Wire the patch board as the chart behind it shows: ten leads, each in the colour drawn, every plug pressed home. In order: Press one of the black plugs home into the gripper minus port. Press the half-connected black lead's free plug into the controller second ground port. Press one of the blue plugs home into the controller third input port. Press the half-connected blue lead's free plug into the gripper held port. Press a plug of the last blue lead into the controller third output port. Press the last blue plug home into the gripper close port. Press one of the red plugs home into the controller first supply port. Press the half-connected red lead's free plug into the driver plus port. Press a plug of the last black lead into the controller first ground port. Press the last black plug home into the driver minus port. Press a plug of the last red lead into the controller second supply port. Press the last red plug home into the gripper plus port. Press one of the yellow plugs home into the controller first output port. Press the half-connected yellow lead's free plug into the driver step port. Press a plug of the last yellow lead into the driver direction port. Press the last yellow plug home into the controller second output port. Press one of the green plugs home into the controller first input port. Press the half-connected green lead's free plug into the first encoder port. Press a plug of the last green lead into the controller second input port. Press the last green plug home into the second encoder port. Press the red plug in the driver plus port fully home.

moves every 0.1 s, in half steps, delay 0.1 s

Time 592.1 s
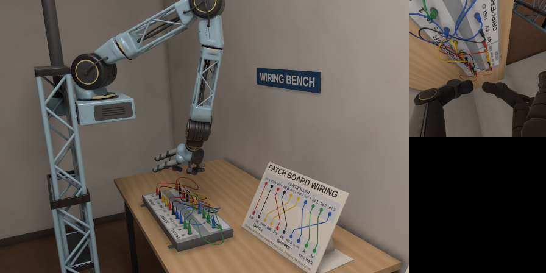C514 R471632637473579555404472493016t500479658i530624657m500519660r470624657e505464593

R458508660479498502500
R457508628484498498500
R460506585491498495500
R464506553495500493500
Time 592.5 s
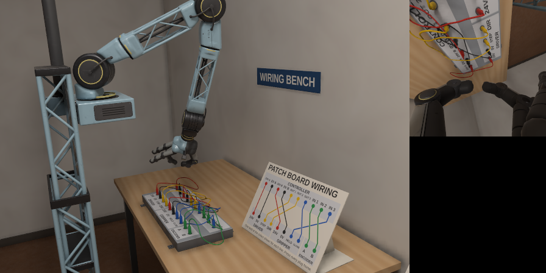C514 R463635667471585544405470495016t500479658i530624657m500519660r470624657e506464618

R465506546496500491500e482500604
R464508553496500491500e477502604
R464510553494500492500e474502601
R459522542497500488500e478522605
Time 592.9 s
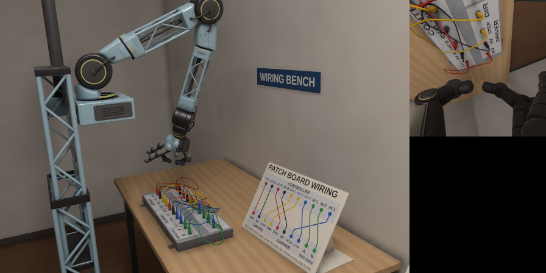C514 R455636678475588541403475496016t500479658i530624657m500519660r470624657e504465637

R450548530502498484500e490564607
R442570521505500482500e503600601
R444574511508500483500
R454568498513502484500e486618604
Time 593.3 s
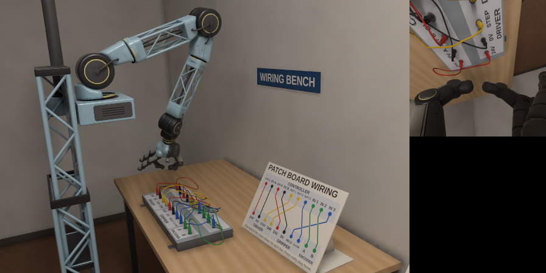C514 R444649685485589543401486495016t500479658i530624657m500519660r470624657e502483663

R462562493517502484500e475624603
R463560490518502486500e467632595
R467554490523500488500e475636568
R472548490528500490500
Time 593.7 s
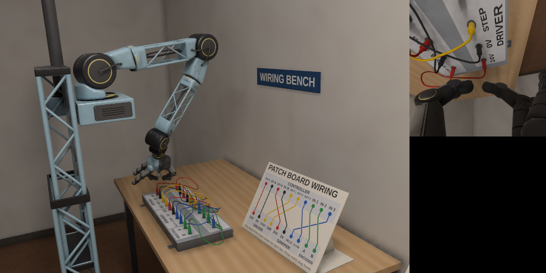C514 R437660684493585552400495494016t500479658i530624657m500519660r470624657e497502679

R476542491532502493500e511644484
R483534492528502494500e512620473
R490526498521500498500e511582471
R496518502513500499500
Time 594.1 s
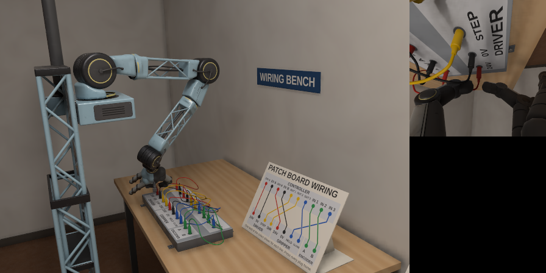C514 R433668683497574567400502494016t500479658i530624657m500519660r470624657e498529680

hold
hold
hold
hold
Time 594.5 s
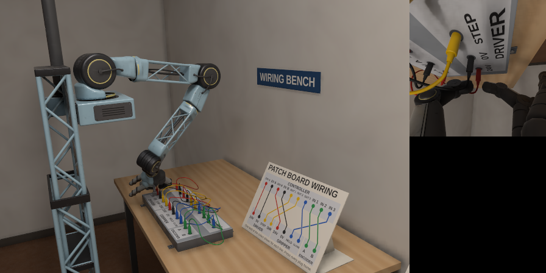C514 R433669684498571570400502494016t500479658i530624657m500519660r470624657e499535677

R500500500
R499502503
R498506505501500502500
R499508507
R499508507
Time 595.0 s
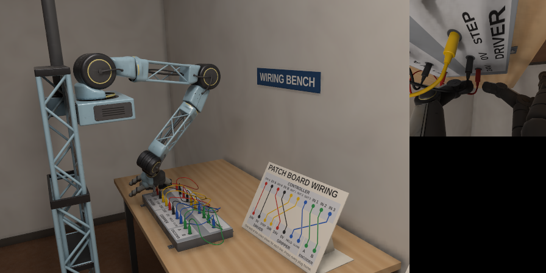C514 R433670685497571570400502494016t500479658i530624657m500519660r470624657e499535677

R499508507
R499508507
R499508507
R499508507
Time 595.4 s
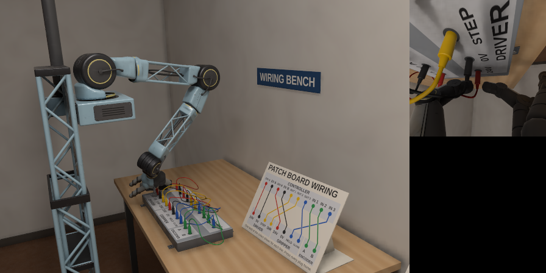C514 R432672686497571571400502494016t500479658i530624657m500519660r470624657e498536678

R497508508
R498508510
R500508509
R500506504
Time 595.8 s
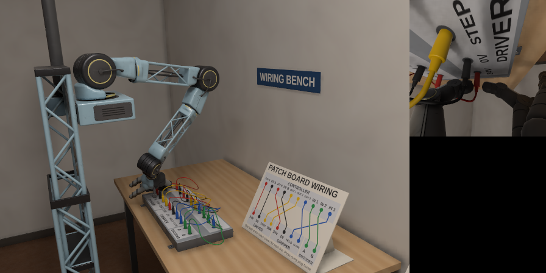C514 R432674688497571571400502494016t500479658i530624657m500519660r470624657e497537679

hold
R500500500
Rt500503500m500497500
Rt500505500m500495500
Rm500495500
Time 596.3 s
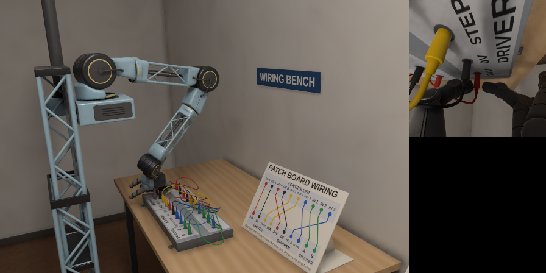C514 R432674688497571570400502494015t500480658i530624657m500518660r470624657e497538679

R500500500503500501500t500499500m500495500
Rt500501499m500497499
R499500498500500500500t500509495i500497503m500486492r500495504
Rt500516491i500494505m500477485r500493506
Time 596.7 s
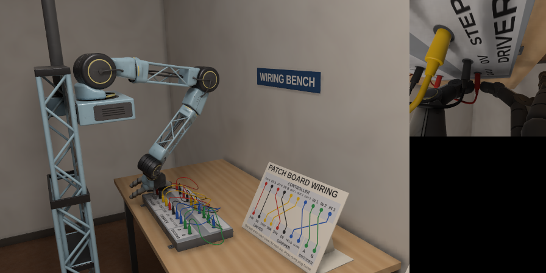C514 R432674688497570571400501494009t500481658i530624657m500514660r470624657e497538678

Rt500519488i500493506m500473480r500493506
R500500500i500492506m500473481r500492506
Rt500518489i500492506r500492506
R499502498i500492506r500492506
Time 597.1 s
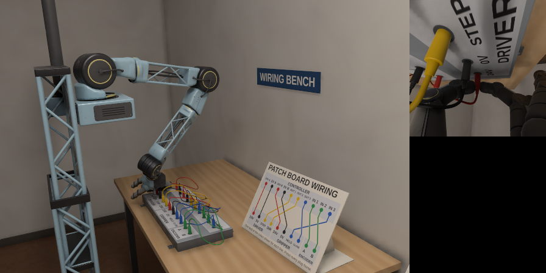C514 R432674689497570571400501494005t500484657i530616664m500513659r470615665e497538679

R499504498i500492505r500492505
R499506498i500492505r500492505
R499510498i500492505r500493504
R500514500i500492505r500493504
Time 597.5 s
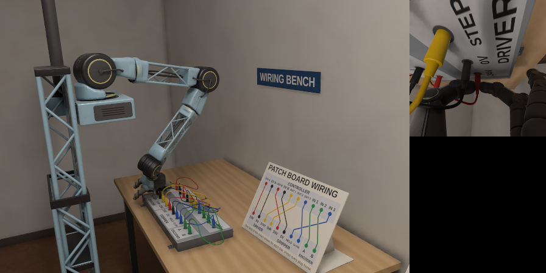C514 R432675688497570571400501494005t500484657i530607669m500513659r470606671e497538679

R499518498i500492504r500494503
R499518498
R499522498i500495502r500496502
R500500500
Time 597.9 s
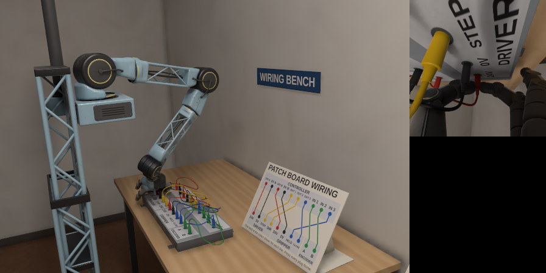C514 R432675689497570571400501494005t500484656i530598675m500513658r470599675e497539679

hold
hold
hold
R499502498
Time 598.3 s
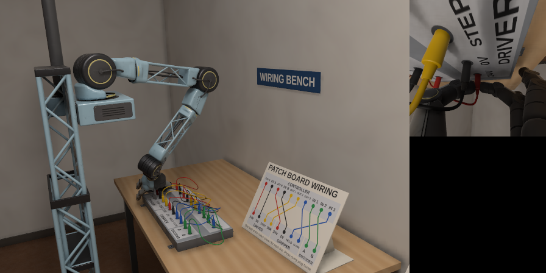C514 R432675689497571571400501494005t500484656i530596676m500513659r470597676e497538679

hold
R500500500
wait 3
Ri500499501m500473482r500499500
Rt500515492i500502499m500476485r500502498
R499502498t500507497i500514492m500488494r500514492
Rt500498500i500517491m500501500r500524485
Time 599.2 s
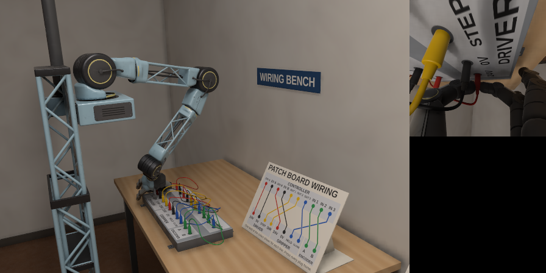C514 R432675689497570571400501494005t500484657i530597675m500513659r470597675e497538679

R499502498t500496501i500522486m500506501
Rt500495501i500518487m500506501r500515489
Rm500506501r500509493
Rt500497501m500502501r500505496
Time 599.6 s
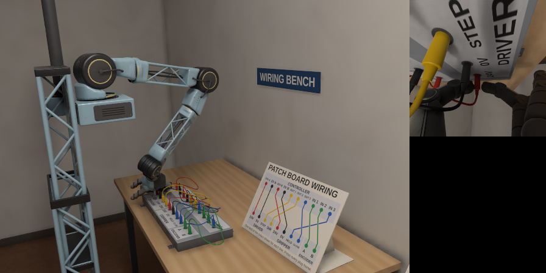C514 R432675688497570571400501494015t500480658i530622660m500518660r470622660e497539679

Rt500499500
Rt500501500m500499500
Rt500501500
R502492490
R503480477
R506464478494500501500
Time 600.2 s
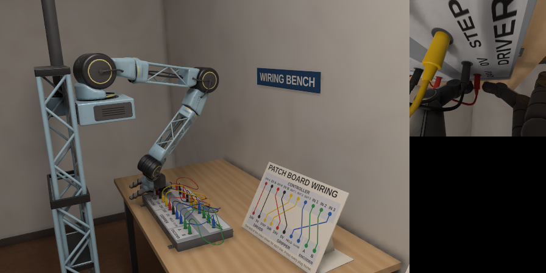C514 R432675688497570571400501494016t500479658i530624657m500519660r470625657e497539679

R514452492485500505500
R517444504478500505500
R518442507475500507500
R520442511475500507500e472360530
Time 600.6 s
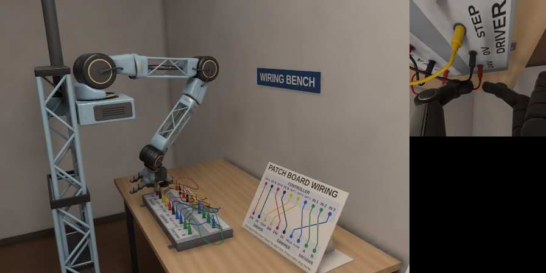C514 R434666685495577564400499494016t500479658i530624657m500519660r470625657e497523682

R520442515476498504500e466358523
R517444519476498504500e461360517
R516444517476498506500e468366496
R521442517476500506500e483370466
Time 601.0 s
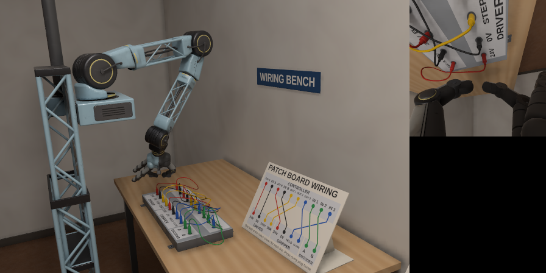C514 R438654687492586550400494494016t500479658i530625657m500519660r470625657e490495686

R532436523479500507500e497370434
R545430528482500510500
R551428532486498513500
R558422529484498509500
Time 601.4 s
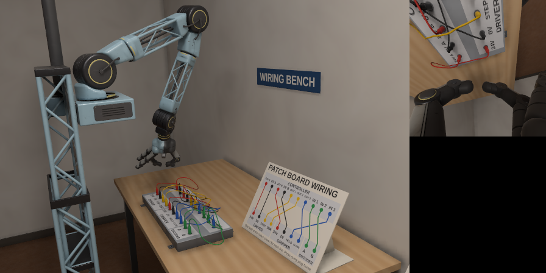C514 R445639692486592536401487496016t500479658i530625657m500519660r470625657e488462671

R570416522484498503500
R573414512486498497500
R569422498489496490500
R567436493491496484500
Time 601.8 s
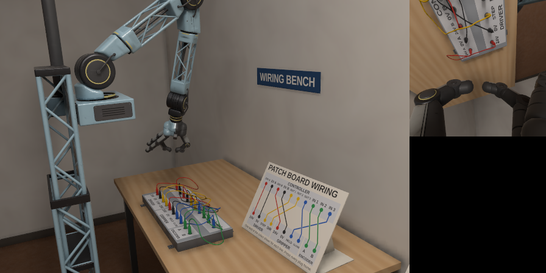C514 R459622695485596526401486496016t500479658i530625657m500519660r470625657e481441655

R560454493490498482500
R557470495491500484500
R548480495493500488500
R538488497493500490500
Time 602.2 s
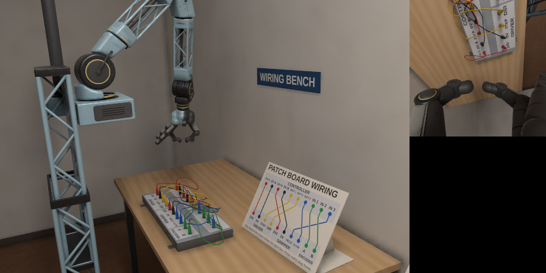C514 R470613693495598520400496495016t500479658i530625657m500519660r470625657e473433655

R527494501495500493500
R517498504495500498500
R508500503
hold
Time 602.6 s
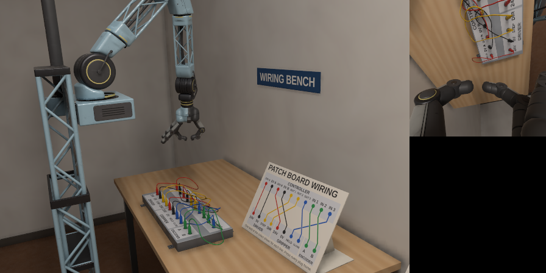C514 R476612693499599516400500495016t500479658i530625657m500519660r470625657e471431656

hold
hold
hold
hold
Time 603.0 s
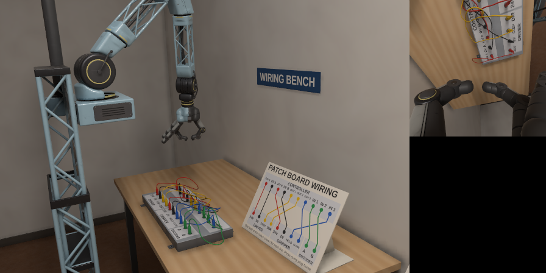C514 R477612693499599516400500495016t500479658i530625657m500519660r470625657e470431657

hold
hold
hold
hold
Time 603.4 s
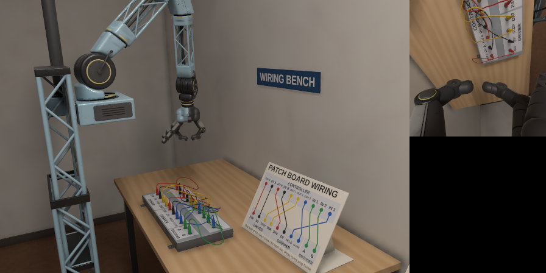C514 R477612693499599516400500495016t500479658i530625657m500519660r470625657e470431657

hold
hold
hold
hold
